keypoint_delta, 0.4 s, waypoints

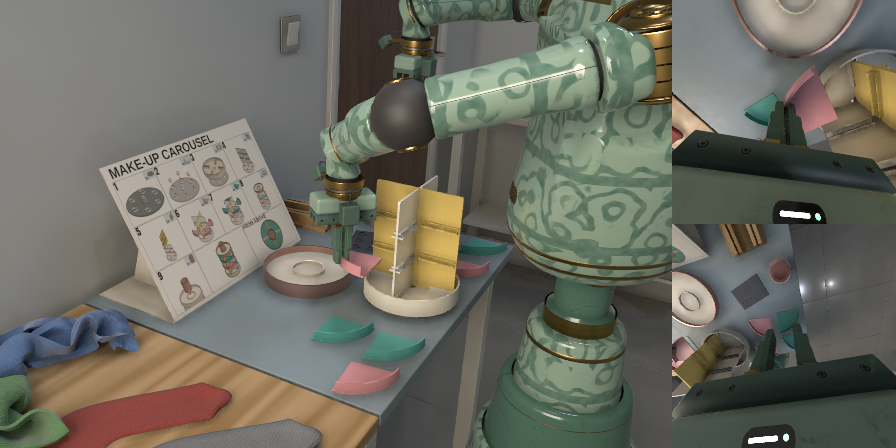R 177 363 1502, -1 100 2, 51 -1 86, 24. L 26 545 1118, 0 100 -1, 95 1 32, 4. Base. Camera 1440, 1 40 92, 100 -3 0

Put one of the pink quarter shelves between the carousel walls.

R500499500 L533500525497500499505501504 B500500500
